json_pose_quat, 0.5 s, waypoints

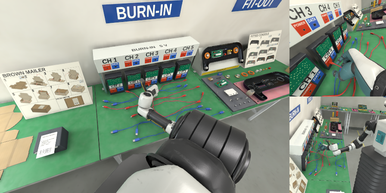R 420 -531 93, 75 -31 -58, -37 -93 2, 12, tips 15 28 124, 15 66 125, 6 44 74, -10 40 66, -21 39 60. Base. Head -49 49. Camera 52 -64 688, 42 -49 -76, -75 -66 1
{"arm": {"position": [0.420, -0.531, 0.093], "rotation": [0.093, 0.875, -0.165, 0.446], "gripper": 0.012, "thumb": [0.015, 0.028, 0.124], "index": [0.015, 0.066, 0.125], "middle": [0.006, 0.044, 0.074], "ring": [-0.010, 0.040, 0.066], "little": [-0.021, 0.039, 0.060]}, "base": [0.000, 0.000, 0.000], "head": [-0.851, 0.848]}

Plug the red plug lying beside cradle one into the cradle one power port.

{"arm": {"position": [0.480, -0.461, 0.066], "rotation": [0.022, 0.930, -0.038, 0.366], "index": [0.015, 0.066, 0.126]}}
